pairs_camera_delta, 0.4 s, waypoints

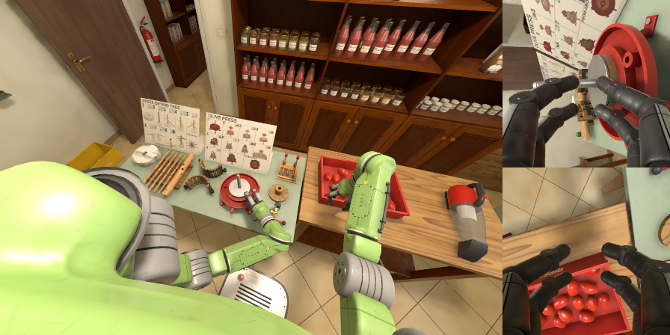R 368 146 700, 0 59 81, -85 -43 32, 34, tips 18 -25 147, 18 25 147, -18 25 147, -18 -25 147. L -6 132 803, -43 -54 72, 16 74 65, 18, tips 18 18 146, 18 -16 146, -18 -17 147, -18 18 146. Base. Head 22 54. Camera 862, 0 -59 -80

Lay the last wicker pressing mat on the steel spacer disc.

R: position x=+0 y=-1 z=+1 rotation rx=+0.0 ry=+0.0 rz=+0.0 grip=+1 thumb thumb_x=+0 thumb_y=+0 thumb_z=+0 index index_x=+0 index_y=+0 index_z=+0 middle middle_x=+0 middle_y=+0 middle_z=+0 ring ring_x=+0 ring_y=+0 ring_z=+0 | L: position x=+94 y=-51 z=+17 rotation rx=-9.8 ry=+20.5 rz=-17.4 grip=+9 thumb thumb_x=+0 thumb_y=+4 thumb_z=+0 index index_x=+0 index_y=-5 index_z=+0 middle middle_x=+0 middle_y=-5 middle_z=+0 ring ring_x=+0 ring_y=+3 ring_z=+0 | base forward=+0 left=+0 turn_left=+0.0
